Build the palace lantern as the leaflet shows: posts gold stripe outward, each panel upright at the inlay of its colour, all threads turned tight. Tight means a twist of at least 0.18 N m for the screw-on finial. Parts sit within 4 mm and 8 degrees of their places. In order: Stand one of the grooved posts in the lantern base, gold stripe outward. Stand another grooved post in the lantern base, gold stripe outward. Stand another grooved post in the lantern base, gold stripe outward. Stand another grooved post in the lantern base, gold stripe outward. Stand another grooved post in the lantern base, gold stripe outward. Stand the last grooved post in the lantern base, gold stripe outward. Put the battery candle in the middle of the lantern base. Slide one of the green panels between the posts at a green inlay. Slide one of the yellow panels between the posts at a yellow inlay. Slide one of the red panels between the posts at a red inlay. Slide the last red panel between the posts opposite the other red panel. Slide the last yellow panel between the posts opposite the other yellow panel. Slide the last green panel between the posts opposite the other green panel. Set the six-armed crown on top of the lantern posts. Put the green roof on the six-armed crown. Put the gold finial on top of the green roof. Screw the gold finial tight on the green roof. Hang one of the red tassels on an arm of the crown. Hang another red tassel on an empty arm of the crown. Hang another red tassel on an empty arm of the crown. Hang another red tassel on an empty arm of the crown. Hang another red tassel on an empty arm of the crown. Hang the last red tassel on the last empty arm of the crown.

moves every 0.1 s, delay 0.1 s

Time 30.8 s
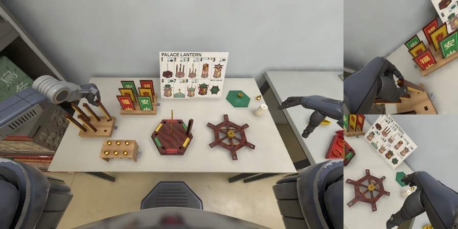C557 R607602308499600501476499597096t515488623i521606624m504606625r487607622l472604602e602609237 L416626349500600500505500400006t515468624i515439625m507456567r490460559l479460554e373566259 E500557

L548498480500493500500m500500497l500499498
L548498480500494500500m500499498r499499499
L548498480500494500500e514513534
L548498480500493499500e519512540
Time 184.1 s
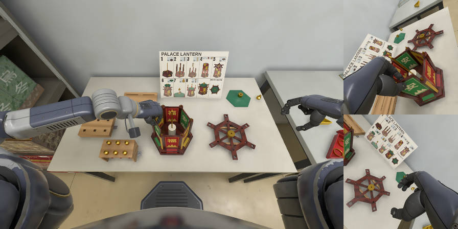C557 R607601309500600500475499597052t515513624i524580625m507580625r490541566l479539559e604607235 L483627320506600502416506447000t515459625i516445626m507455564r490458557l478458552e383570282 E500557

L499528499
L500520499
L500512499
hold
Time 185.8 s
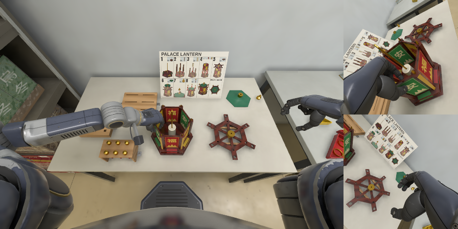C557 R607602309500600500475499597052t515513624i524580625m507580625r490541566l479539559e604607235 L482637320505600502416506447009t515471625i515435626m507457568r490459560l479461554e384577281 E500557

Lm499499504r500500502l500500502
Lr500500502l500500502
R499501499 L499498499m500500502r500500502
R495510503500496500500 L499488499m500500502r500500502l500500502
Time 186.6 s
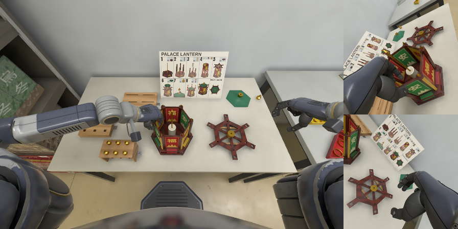C557 R602613313499600500462500592052t515513624i524580625m507580625r490541566l479539559e597613236 L480626320505600503417506444011t515472625i515434626m506457574r490459565l479461559e380568278 E500557

R481544514501484499500e484512502 L461470494499489501500
R480544515501484500500 L455476494499489501500
R481544515500484500500 L453481494499489501500
R481544515500484500500 L452483494500490501500
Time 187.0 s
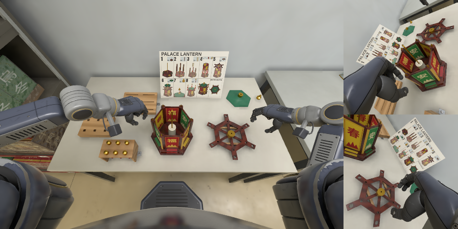C557 R594633320500600500440500580052t515513624i524580625m507580625r490541566l479539559e591618238 L462613318504600502428505431011t515472625i515434626m506457574r490460566l479461560e372557258 E500557

R483544515501484500500 L452484494500491501500e495487444
R485539512501483500500 L452485494499491501500e501488447
R487534510501484500500e500498506 L451485494499491501500e505493452
R490535509501488499500e503501510 L451484494499491500500e507497456
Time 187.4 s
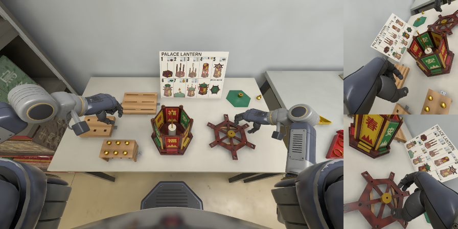C557 R587652327500600500422500562052t515513624i524580625m507580625r490541566l479539559e590619243 L441606316503600503438504421011t515472625i515434626m506457574r490460566l479461560e372554233 E500557

R491535507500492500500 L452484494499491500500e509498462
R495526503 L455485495499491501500e508502470
R498516500 L459486496499492501500e506532482
R500508499 L458486495499491501500e508565497
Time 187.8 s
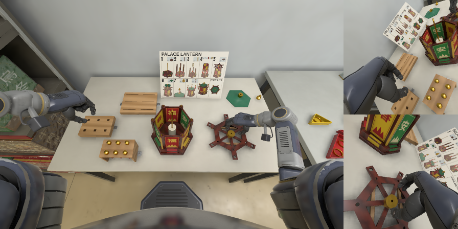C557 R584665329499600500416500554052t515513624i524580625m507580625r490541566l479539559e589619245 L420599314502600502450503414011t515472625i515434626m506457574r490460566l479461560e375559220 E500557

R500502499 L453487494499489501500e511566504
L451494494498488501500e511548507
L454503494498488501500e511537507
L466511496499490501500e511531507
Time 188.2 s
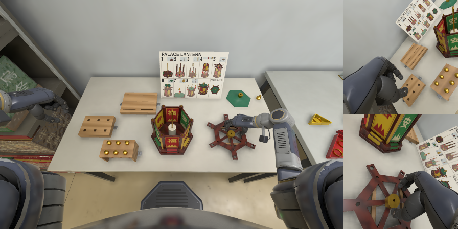C557 R584666329500600500416500554052t515513624i524580625m507580625r490541566l479539559e589619245 L400595312501600501464502407011t515472625i515434626m506457574r490460566l479461560e381583221 E500557

L482517498499493501500e512529506
L493515499499496501500e509521506
hold
L501501500
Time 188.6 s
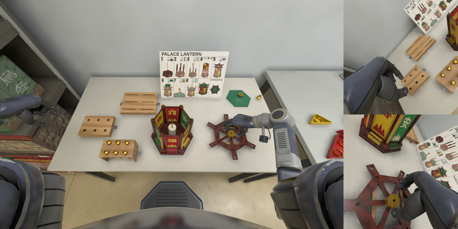C557 R584666329500600500416500554052t515513624i524580625m507580625r490541566l479539559e589619245 L392601311501600500473500404011t515472625i515434626m506457574r490460566l479461560e384591222 E500557

hold
hold
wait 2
R501500500 L501499499
hold
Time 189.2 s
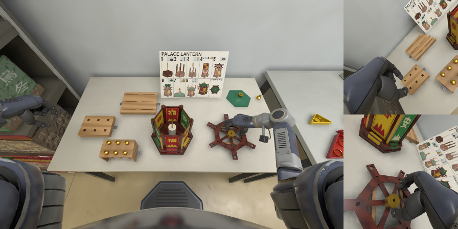C557 R584666329500600500416500554052t515513624i524580625m507580625r490541566l479539559e589619245 L392601312501600500473500404011t515472625i515434626m506457574r490460566l479461560e384591223 E500557

L501500499
hold
hold
R501510499
R502520499
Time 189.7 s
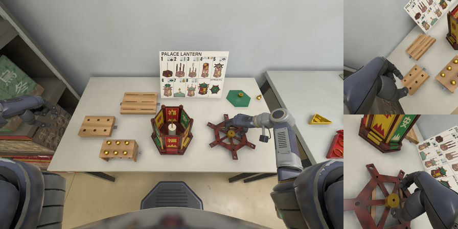C557 R585667330500600500416500554052t515513624i524580625m507580625r490541566l479539559e589619245 L392601312500600500473500404011t515472625i515434626m506457574r490460566l479461560e384591223 E500557

R501520499
R501515499
R500508499
hold
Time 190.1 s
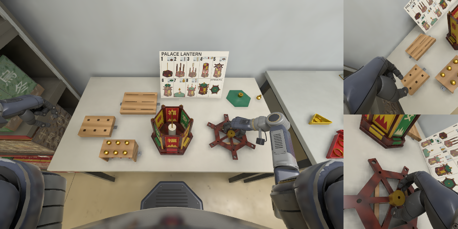C557 R585675329499600500416500554052t515513624i524580625m507580625r490541566l479539559e588620246 L392601312501600500473500404011t515472625i515434626m506457574r490460566l479461560e384591223 E500557

hold
Rt500504500i500496500m500496500
Rt500505500i500495500m500495500
Rt500505500i500495500m500495500
Rt500504500i500495500m500495500
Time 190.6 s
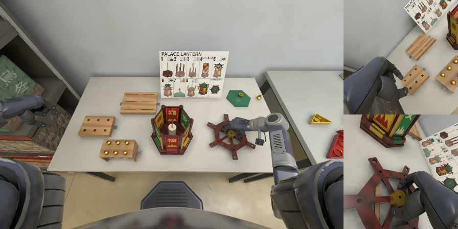C557 R585675330500600500416500554045t515517624i524576625m507576625r490541566l479539559e588620246 L392601312501600500473500404011t515472625i515434626m506457574r490460566l479461560e384591223 E500557

Rt500504500i500495500m500495500
Rt500504500i500495500m500495500
Rt500504500i500495500m500495500
Rt500499500i500495500m500498500
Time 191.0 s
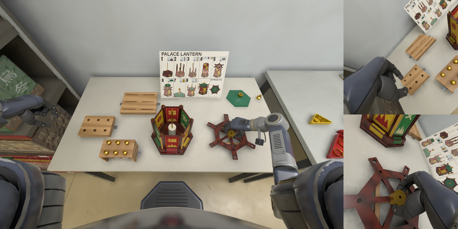C557 R585675330500600500416500554036t515520625i524570626m507570626r490541566l479539559e588620246 L392601312501600500473500404011t515472625i515434626m506457574r490460566l479461560e384591223 E500557

Rt500504499i500499499r500500499
Rt501510498i500497499m500497499r500500497l500500498
Rt501517497i499496499m500495498
Rt501515497i499494499m499494498r500500497l501500497
R500497499t501515497i499493499m499492498r500500497
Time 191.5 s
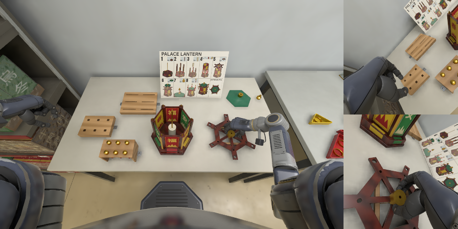C557 R585675330500600500416500554033t515522624i524570625m506570625r490540563l479539557e587620246 L392601312501600500473500404011t515472625i515434626m506457574r490460566l479461560e384591223 E500557

R500487499i499492498r500500497l501501498
R500475499500501499500r500500497l500500498
R501461499500503499500r500500497l500500498
R501452499500504500500e510494498
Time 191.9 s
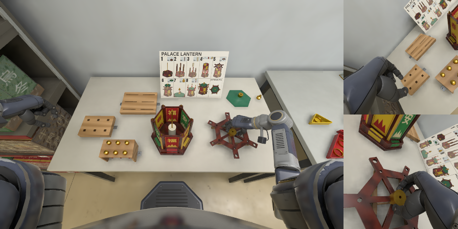C557 R585665329500600500417500556033t515522624i524570625m506570626r490540560l479540555e588620245 L392601311501600500473500404011t515472625i515434626m506457574r490460566l479461560e384591222 E500557

R501448499500505500500i499493499r500501497l500501498e513491500
R500448499500505501500e513491502
R498448500500505501500e514490505
R494449500500505500500r499501499l500501498e515490508
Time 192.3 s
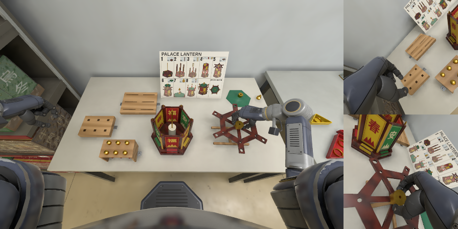C557 R584642330500600500422500562033t515522624i523570625m506570626r490541557l479541553e594616245 L392601312500600500473500404011t515472625i515434626m506457574r490460566l479461560e384591223 E500557

R487451499500505500500e513490509
R479454498500506500500e510491511
R470459498500506500500r500501499e507492513
R463466499500505501500e505494516
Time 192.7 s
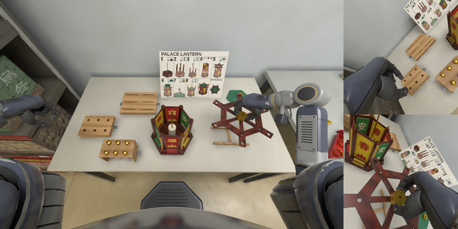C557 R575622329501600500427500569033t515522624i523570626m506570626r490542556l478541551e599612250 L392601312500600500473500404011t515472625i515434626m506457574r490460566l479461560e384591223 E500557

R458473499500505501500e502495518
R455478498500505500500
R452481498500505500500
R452482498500505501500
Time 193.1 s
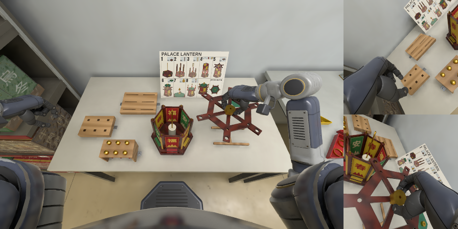C557 R555612329501600500433500574033t515522624i523570626m506570626r490542556l478541551e599610259 L392601312500600500473500404011t515472625i515434626m506457574r490460566l479461560e384591222 E500557

R452482498500505501500
R452482499500505500500
R452482499500505500500e493482542
R452482498500505501500e489480544
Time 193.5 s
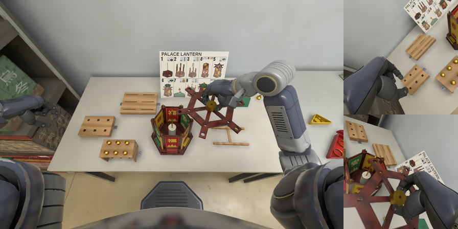C557 R534604330501600500438501579033t515522624i523570626m506570626r490542556l478541551e597604276 L392601311500600500473500404011t515472625i515434626m506457574r490460566l479461560e384591222 E500557

R452482498500505501500e482480545
R452483498500506500500e474479546
R452488498500507500500t500514497e469480541
R453495498501507501500e466485533
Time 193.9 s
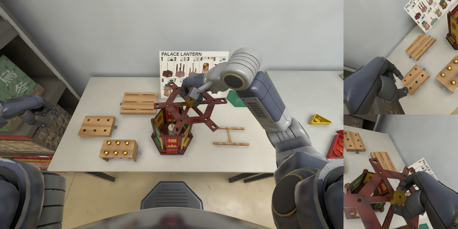C557 R512597329501600499446501584033t515522624i523570626m506570626r490542556l478541551e586595296 L392601311500600500473500404011t515472625i515434626m506457574r490460566l479461560e384591222 E500557

R463508498501506501500e473498517
R476520498500504500500e483507503
R489521498500502500500e494510495
R498515498e501509493
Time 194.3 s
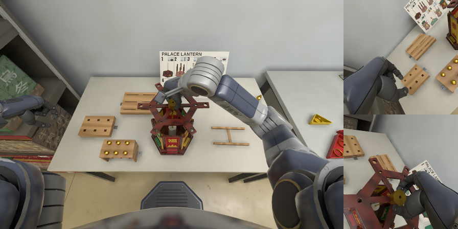C557 R500604329501600500451501587033t515522624i523570626m506570626r490542556l478541551e578596299 L393602311501600500473500404011t515472625i515434626m506457574r490460566l479461560e385592222 E500557

R502507498
hold
R501499499
hold
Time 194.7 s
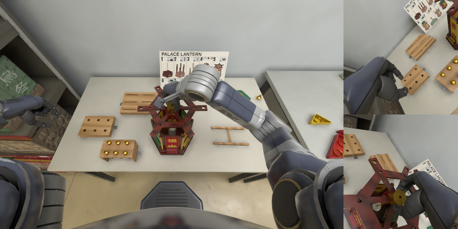C557 R500606329500600500451500587033t514522624i523570626m506570626r490542556l478541551e578597298 L392602311501600500473500404011t515472625i515434626m506457574r490460566l479461560e385592222 E500557

hold
R502500498
R502502498500501500500
R501502498
R501502499
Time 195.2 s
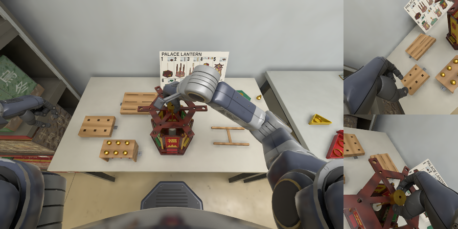C557 R500607329500600500452500588033t514522624i523570626m506570626r490542556l478541551e578598298 L392602311501600500473500404011t515472625i515434626m506457574r490460566l479461560e385592222 E500557

R501503499
R501504499
R501507498
R501512498
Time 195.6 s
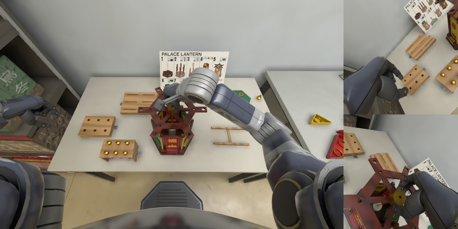C557 R500609329500600500452500588033t514522624i523570626m506570626r490542556l478541551e579599296 L392602311501600500473500404011t515472625i515434626m506457574r490460566l479461560e385592222 E500557

R501517499
R501521499
R501523499
R501523499e506512486
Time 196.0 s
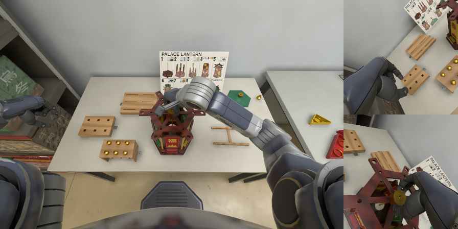C557 R500617329500600500452500588033t514522624i523570625m506570626r490542556l478541551e580605290 L392602311501600500473500404011t515472625i515434626m506457574r490460566l479461560e385592222 E500557

R501522499e506510487
R501520499e504509487
R501514499e502507490
R501509499m501492497e502504494
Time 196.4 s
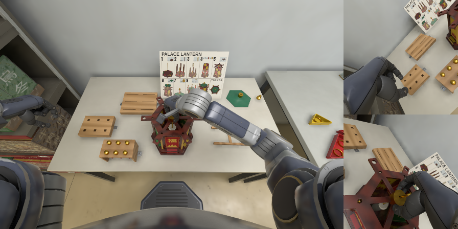C557 R500627329500600500452500588033t514522624i523570626m506570626r490542556l478541551e582609285 L392602311501600500473500404011t515472625i515434626m506457574r490460566l479461560e385592222 E500557

Re501502498
hold
hold
hold
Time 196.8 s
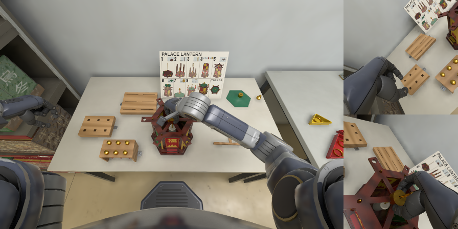C557 R500629329500600500452500588034t514520624i524570626m507570625r490542556l478541551e582609285 L392601311501600500473500404011t515472625i515434626m506457574r490460566l479461560e385591222 E500557

R501500499t500507499i500496499m500496499
Rt500501500i500500501m500499500
Rt500499500i500502500m500502500
Rt500498500i500503500m500503500
Rt500497500i500504500m500504500
Rt500492500i500508500m500509500r500499502l500499501
Rt501494500i500508500r500497503l501497503
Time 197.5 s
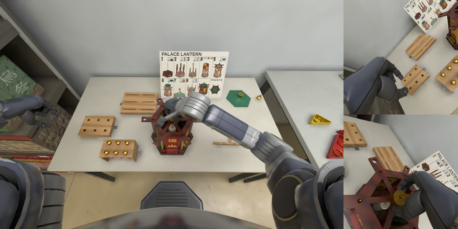C557 R500629329500600500452500588043t514517625i524575626m507575626r490542556l478541551e582609285 L392601311501600500473500404011t515472625i515434626m506457574r490460566l479461560e385591222 E500557

Rr500498506l500498505
Rr500499504
Rm499500500r500500503l500500502
R501493499r500500502l501500502 L494499499e501504504
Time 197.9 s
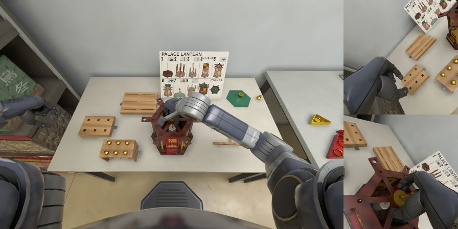C557 R500628329500600500452500588053t515513624i524580626m506581626r490540562l478539556e582609285 L392601311501600500473500404011t515472625i515434626m506457574r490460566l479461560e385591222 E500557

R501481499r500500502 L481499499e503511511
R508474504t500501500r500500502 L468499499e503514517
R521474513r500500502l500500502 L457499499500500501500e501511520
R533484520r500500502 L453499498e496501515
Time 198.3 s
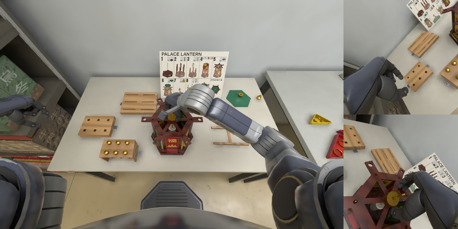C557 R504619332501600500452500588052t515513624i524580626m506580626r490540564l479539558e584605289 L379601312500600500473500404011t515472625i515434626m506457574r490460566l479461560e386596229 E500557

R541499525r500500502l500500502 L454499498e491490508
R544510527500499501500 L461498498
R543516527 L472498498
R542518527 L484499499
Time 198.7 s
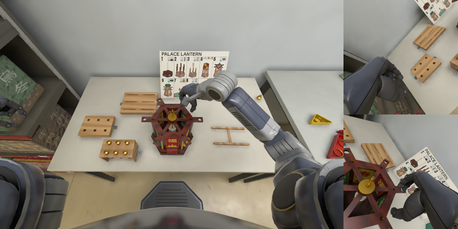C557 R522622344500600500451500587052t515513624i524580626m506580626r490540566l479539559e592605280 L361601312500600500472500404011t515472625i515434626m506457574r490460566l479461560e382592232 E500557

R542518527e513499484 L494499499
R542518527e512497488
R543518527e509497492 L501500499
R543518526e507497495
